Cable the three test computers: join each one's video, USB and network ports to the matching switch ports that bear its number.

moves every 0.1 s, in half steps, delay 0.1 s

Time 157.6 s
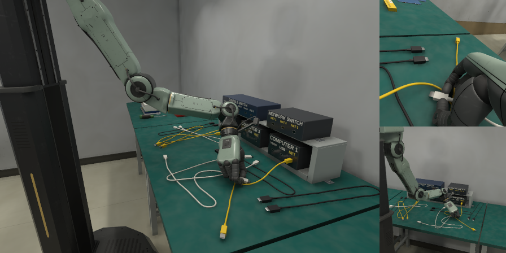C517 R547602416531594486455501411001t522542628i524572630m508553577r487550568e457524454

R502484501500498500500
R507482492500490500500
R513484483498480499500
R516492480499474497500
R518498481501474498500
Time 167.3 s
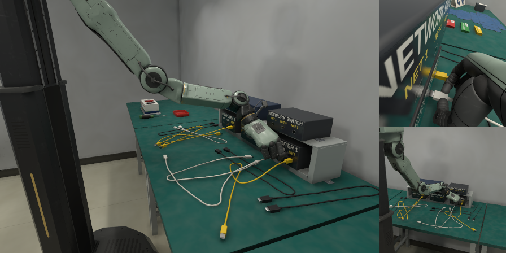C517 R584592441539592508520500402001t522542628i524571631m508555575r487551568e470516459

hold
hold
hold
hold
hold
R508498503
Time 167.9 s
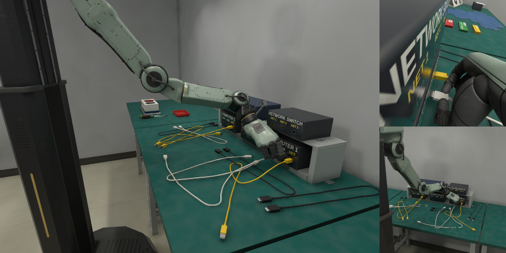C517 R584592441540591508518500402001t521542628i524571631m508555575r487551568e470516459

R509498503
R513498505
R515498506
R519496507
R521496508
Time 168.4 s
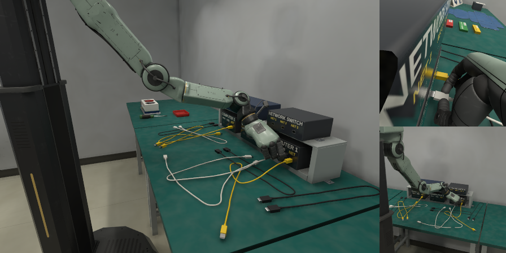C517 R585592441540591507517500402001t520543628i524571631m508555575r487551568e472515459

R523496508t506525485i505475483
R523496508
R523496508
hold
hold
